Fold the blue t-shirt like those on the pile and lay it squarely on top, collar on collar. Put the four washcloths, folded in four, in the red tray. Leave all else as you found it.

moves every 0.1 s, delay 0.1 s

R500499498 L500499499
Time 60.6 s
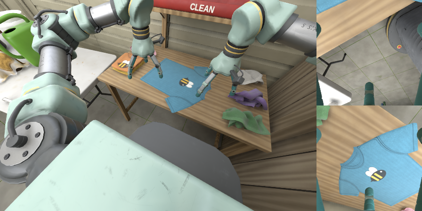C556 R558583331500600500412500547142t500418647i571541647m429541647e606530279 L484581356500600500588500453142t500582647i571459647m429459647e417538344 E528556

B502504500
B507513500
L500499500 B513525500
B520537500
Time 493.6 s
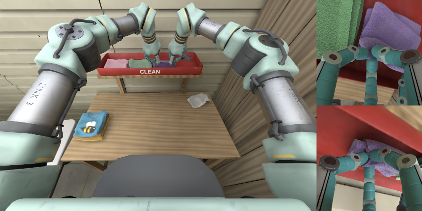C548 R521573404488590542401489496008t500488644i512503645m490506644e567531321 L495573405513590542550458576008t500513645i509494644m488497644e447526321 E500548

R501497497498500500500t500494501i505505501 Lt500506502i508496502m494495502
R500497497t500497500i503502500m496502500 L499497497498500500500t500503500m497498500
R500496497498500500500 L499497497i501499500
hold
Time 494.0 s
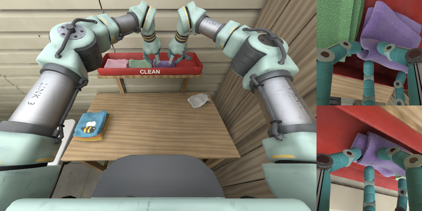C548 R521573404488591540401489496029t500477647i519512647m480511647e566530321 L495573404513591540550459576029t500523647i520489647m481488647e449525321 E500548

hold
hold
Lm500501500
hold
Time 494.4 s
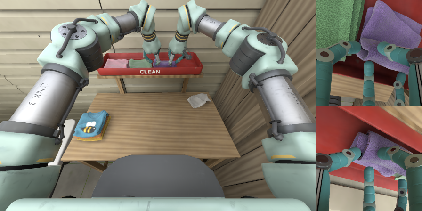C548 R521572404488591539401489496030t500477647i520512647m480512647e565530321 L495572404513591539550460577030t500523647i520488647m480489646e449525321 E500548

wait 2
L499499496
hold
L499499496
L499499496
hold
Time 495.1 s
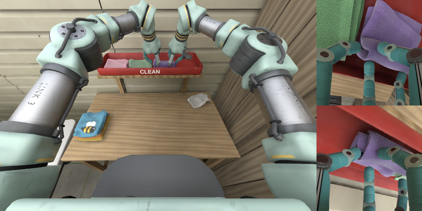C548 R521572404488591539401489496030t500477647i520512647m480512647e565530321 L495572404513591539550460577030t500523647i520488647m480489646e449525321 E500548

hold
hold
R500496497 L499496497499500500500
R500493497 L499493497
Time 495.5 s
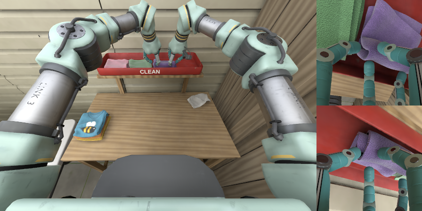C548 R521572404488591539401489496030t500477647i520512647m480512647e565530321 L495572404513591539550460577030t500523647i520488647m480489646e449525321 E500548

R501488496 L499488496
R501484495499500500500 L498484495499500501500
R502481494 L497481494
R502479493 L497479493498500501500
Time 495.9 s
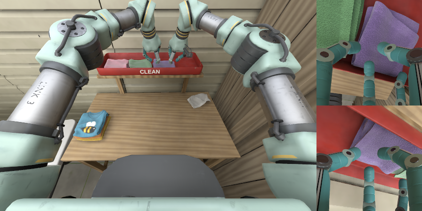C548 R522569403488592538401489496030t500477647i520512647m480512647e565528321 L495569403512592538550461577030t500523647i520488647m480489646e450524320 E500548

R503478492499501500500 L496478491
R503477490 L496477489
R503478488 L495478487499500500500
R503478487499500500500 L495478486
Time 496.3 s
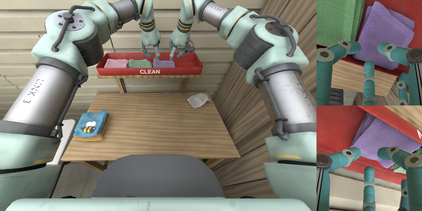C548 R522562401488592537401489497030t500477647i520512647m480512647e565524320 L494562402512592536551463578030t500523647i520488647m480489646e452520319 E500548

R504480486 L494480486
R504482487 L495483486499500500500
R503486488 L495486488
R502490491 L497490490
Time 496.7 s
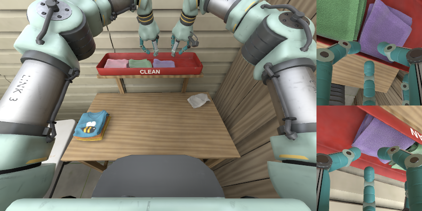C548 R524556398488592537401489497030t500477647i520512647m480512647e567520318 L492556398512593536551463578030t500523647i520488647m480489646e449516317 E500548

R502493494 L497493493
hold
hold
hold
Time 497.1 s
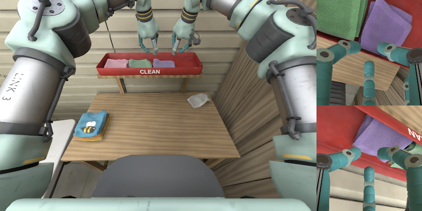C548 R524554396488592536401489497030t500477647i520512647m480512647e568518317 L492554397512593535551464578030t500523647i520488647m480489646e447514317 E500548

hold
B500504500
B500515500
B500530500
B500543500
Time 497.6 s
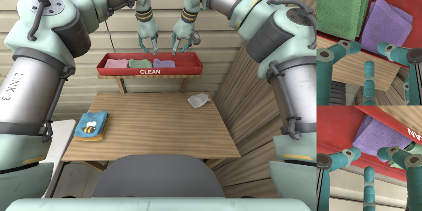C548 R524554396488592536401488497030t500477647i520512647m480512647e566518317 L491554396511593535551464578030t500523647i520488647m480489646e445513317 E500548

Rm501500500 B500550500
B500551500
B500544500
B500532500
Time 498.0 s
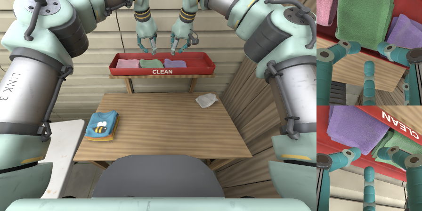C548 R523554396489592536401489497030t500477647i520512647m480512647e568518317 L490554397512593535550464578030t500523647i520488647m480489646e447513317 E500548

B500515500
L513499497500500501500
hold
hold
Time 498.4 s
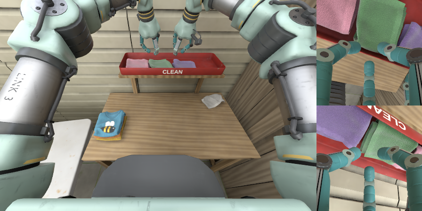C548 R526554396489592536401489497030t500477647i520512647m480512647e572519317 L494554396512593535551464578030t500523647i520488647m480489646e451514317 E500548

hold
hold
hold
hold
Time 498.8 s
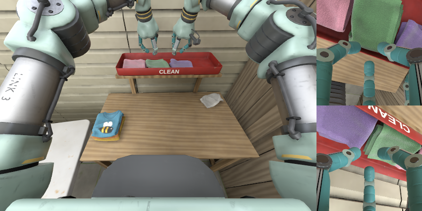C548 R524554396488592536401488497030t500477647i520512647m480512647e567518317 L491554396512593535551464578030t500523647i520488647m480489646e446514317 E500548

hold
hold
hold
hold
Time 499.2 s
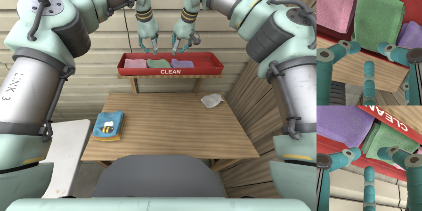C548 R524554396488592536401489497030t500477647i520512647m480512647e569518317 L492554396512593535551464578030t500523647i520488647m480489646e447514317 E500548

hold
hold
R500499489499500499500
R503499479497499498500
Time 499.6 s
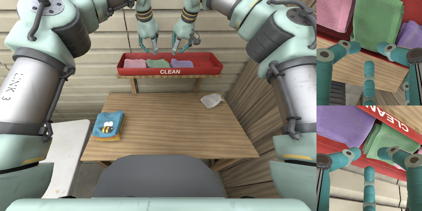C548 R524554396488592536401489497030t500477647i520512647m480512647e569518317 L492554396512593535551464578030t500523647i520488647m480489646e447514317 E500548

R507500464495499497500
R509501452493498495500
R512504441492498494500
R514507438490497493500
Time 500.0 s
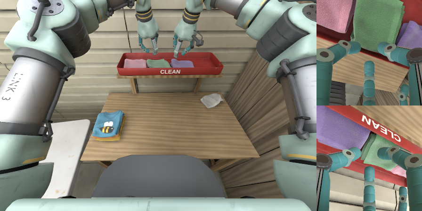C548 R526555387491594532400491496030t500477647i520512647m480512647e575517315 L492554396512593535551464578030t500523647i520488647m480489646e447513317 E500548

R517511444489497492500
R518513455489497492500
R520518469492497493500
R522523480495496495500
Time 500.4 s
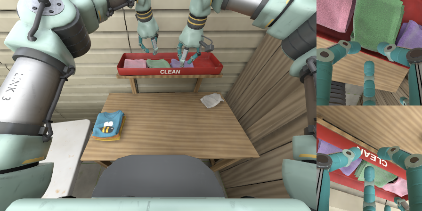C548 R531558370498597522400499494030t500477647i520512647m480512647e584514311 L492554397512593535551464578030t500523647i520488647m480489646e447514317 E500548

R525532486498496497500
R528541489500496497500
R530550490500497497500
R532556491501497497500
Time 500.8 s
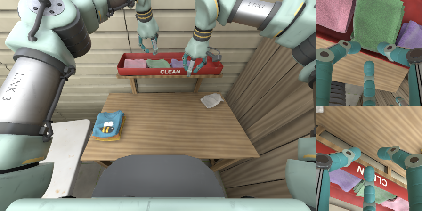C548 R539568364502598518401503489030t500477647i520512647m480512647e593518309 L492554397512593535551464578030t500523647i520488647m480489646e447514317 E500548

R532561492500496498500
R533563493501496498500
R534563494501496498500
R535563495501497497500
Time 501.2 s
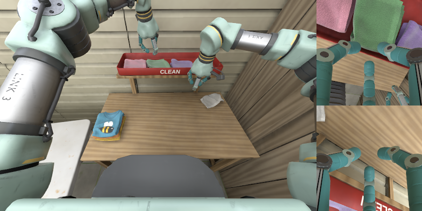C548 R550587362503598519401506485030t500477647i520512647m480512647e603530307 L492554397512593535551464578030t500523647i520488647m480489646e447514317 E500548

R535560496502497497500
R535556497503496497500
R536552499506496497500
R537549502508496496500
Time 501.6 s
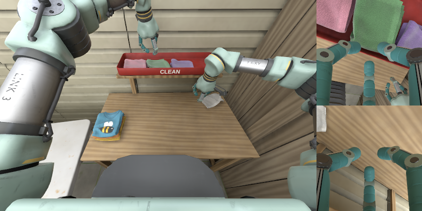C548 R561607361506598521402509482030t500477647i520512647m480512647e611541303 L492554397512593535551464578030t500523647i520488647m480489646e447514317 E500548

R538548506510496495500
R539547509511496495500
R540547512511496495500
R540545514511496495500e511528487
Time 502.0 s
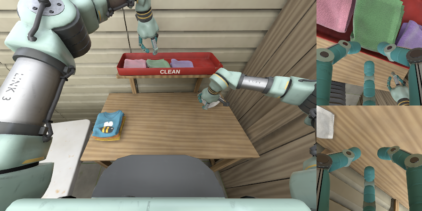C548 R574623363509595530404516479030t500477647i520512647m480512647e618551297 L492554397512593535551464578030t500523647i520488647m480489646e447514317 E500548

R539544516511496495500e509527487
R539543518511496495500t500498500i502501500m498501500e506528489
R538542520511496495500e501528494
R537540523511497495500t500496500i504502500m496502500
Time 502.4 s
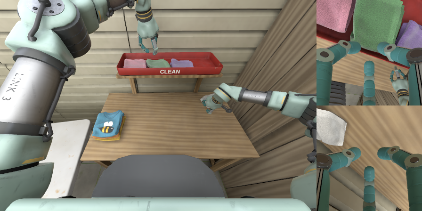C548 R587638369512590542406523477030t500476647i520512647m480512647e622560293 L492554397512593535551464578030t500523647i520488647m480489646e446514317 E500548

R533536525511497496500
R529531525510498496500
R522524522508498497500t500499500
R516517517506499497500
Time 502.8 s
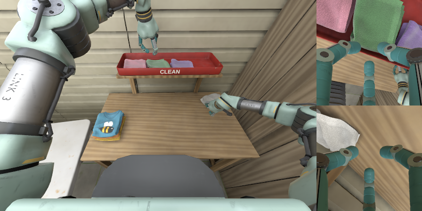C548 R598651377514584552408531477038t500473647i523514647m477514647e621569291 L491554397512593535551464578030t500523647i520488647m480489646e446514317 E500548

R509509510
hold
hold
hold
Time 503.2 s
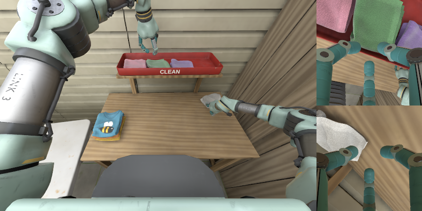C548 R603656382516581557409534477039t500472647i524514647m476514647e619573292 L491554397512593535551464578030t500523647i520488647m480489646e446514317 E500548

hold
hold
hold
R497497500
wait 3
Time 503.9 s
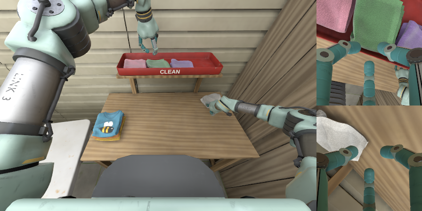C548 R603656383516581557409534477039t500472647i524514647m476514647e619573292 L491554397512593535551464578030t500523647i520488647m480489646e446514317 E500548

hold
R499498501500498499500
R500498503499496497500
R501499507498493494500
R502499511498491492500
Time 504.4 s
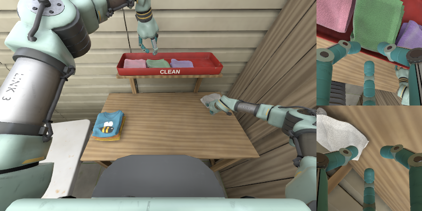C548 R603656383516581557410535475039t500472647i524514647m476514647e619573293 L491554397512593535551464578030t500523647i520488647m480489646e446514317 E500548

R503500514497488489500
R504501516496487488500t500501500
R503502517496486487500
R504503517496485487500
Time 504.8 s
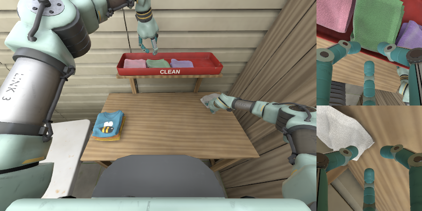C548 R604656388518581556418544462039t500473647i524514647m476514647e615573297 L491554397512593535551464578030t500523647i520488647m480489646e446514317 E500548

R504504516496485486500
R505505515496485486500t500501500i499499500m501499500e476503519
R504505515496485486500
R504506515496485486500
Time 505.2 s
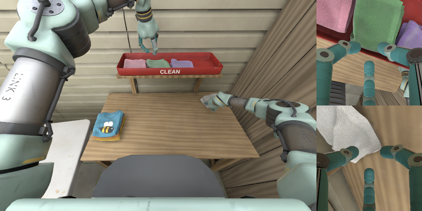C548 R606658394521581555433553447037t500474647i524514647m477513647e609573302 L491554397512593535551464578030t500523647i520488647m480489646e446514317 E500548

R504506515496485487500
R505507514496485487500
R504508513496486488500
R504509510496487489500
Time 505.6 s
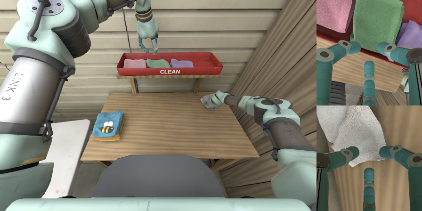C548 R608661399523580555452559435036t500474647i523513647m477513647e602575306 L492554397512593535551464578030t500523647i520488647m480489646e446514317 E500548

R502509507497490491500
R502506504498492494500
R500503501499495496500
hold
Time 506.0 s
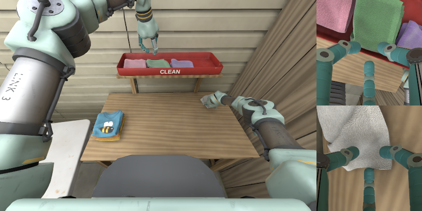C548 R609665403524580555465560428036t500474647i523513647m477513647e595579309 L492554396512593535551464578030t500523647i520488647m480489646e446514317 E500548

hold
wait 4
R498497496
hold
R498496496
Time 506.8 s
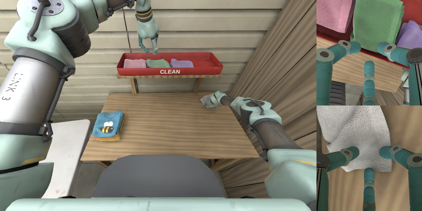C548 R609665403524580555467560427036t500474647i523513647m477513647e594581309 L492554396512593535551464578030t500523647i520488647m480489646e446514317 E500548

hold
hold
hold
R499498497
R499499497
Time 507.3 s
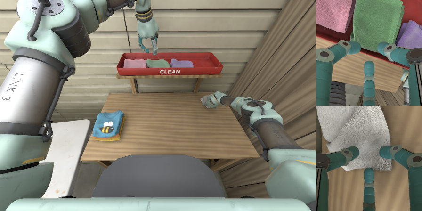C548 R609665403525580555467560427036t500474647i523513647m477513647e594580309 L492554396512593535551464578030t500523647i520488647m480489646e446514317 E500548

R499501497
R499503498
R499504498
R499504498
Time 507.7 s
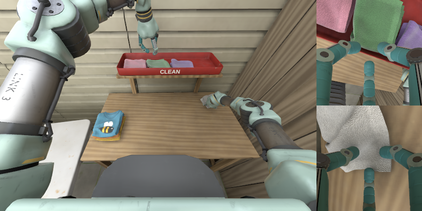C548 R610666403525580555467560427036t500474647i523513647m477513647e593581309 L492554396512593535551464578030t500523647i520488647m480489646e446514317 E500548

R499503498
R499501498
hold
hold
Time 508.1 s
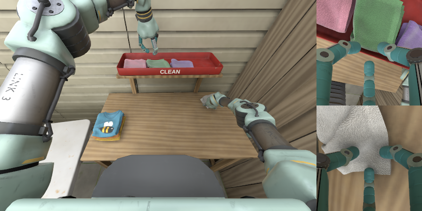C548 R610668404524580555467560427036t500474647i523513647m477513647e590584310 L492554396512593535551464578030t500523647i520488647m480489646e446514317 E500548

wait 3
Rm500501500
R498498496
R498499496i500501500
hold
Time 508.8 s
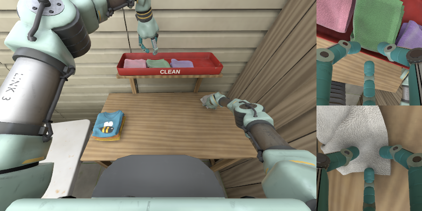C548 R610668404525580555467560427036t500474647i523513646m477513647e590585310 L492554396512593535551464578030t500523647i520488647m480489646e447514317 E500548

hold
hold
R498499496t500503500i497499500m503499500
Rt500508497i491495496m510495496
R498499496t500517493i480489490m521489490
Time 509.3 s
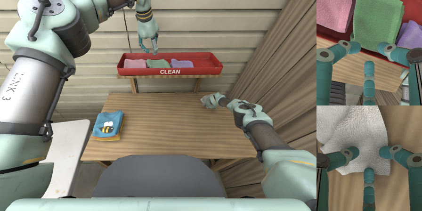C548 R610669404525580555467560427035t500475647i522512646m478512646e589585310 L492554397512593535551464578030t500523647i520488647m480489646e447514317 E500548

R498499496t500526486i469483479m531483479
Rt500523487i473485480m527485480
R497497495t500492506i509506508m491506508
R497497495t500496504i502503505m498502504
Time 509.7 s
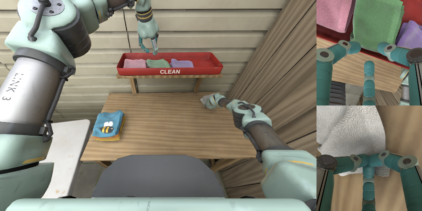C548 R610669403525580555467560427000t500492640i505502638m495502638e589586310 L492554396512593535551464578030t500523647i520488647m480489646e447514317 E500548

Rt500492506i509506508m491506508
R498498495t500501503i502502504m498502504
Ri501501503m499501503
Rt500508500i498499501m502499501
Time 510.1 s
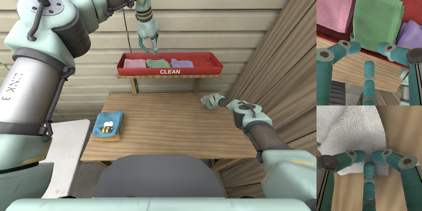C548 R610669403525580555467560427011t500485646i511506645m489506645e589586310 L492554396512593535551464578030t500523647i520488647m480489646e447514317 E500548

R498499495t500507500i497499501m503499501
Rt500506500i496498501m504499501
R498499495t500505500i496498500m504498500
Rt500506500i495498500m505498500
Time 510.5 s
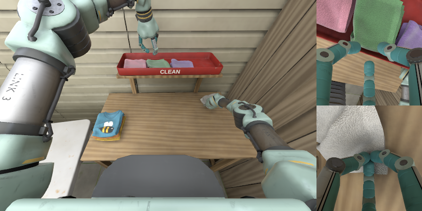C548 R610670403525580555467560427002t500493647i509504647m491504647e589586310 L492554397512593535551464578030t500523647i520488647m480489646e447514317 E500548

Rt500507499i494498500m506498500
R498499496i494498499m506498499
Ri492497499m508497499
Rt500514492i486493491m514493491
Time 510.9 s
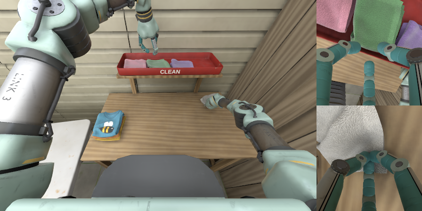C548 R610669403524580555467560427000t500494649i507504649m493503649e590585310 L492554397512593535551464578030t500523647i520488647m480489646e447514317 E500548

Rt500526484i472485478m528485478
Rt500536472i462478460m539479460
Rt500538469i460477455m541477455
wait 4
R498499495
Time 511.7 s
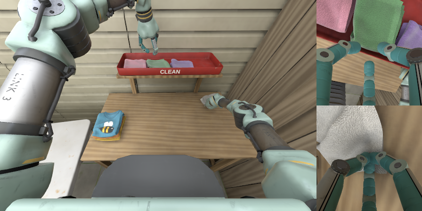C548 R610670403525580555467560427000t500495648i505503648m495503648e590586310 L492554397512593535551464578030t500523647i520488647m480489646e447514317 E500548

R497499493
R497499491
R496499488
R495499486
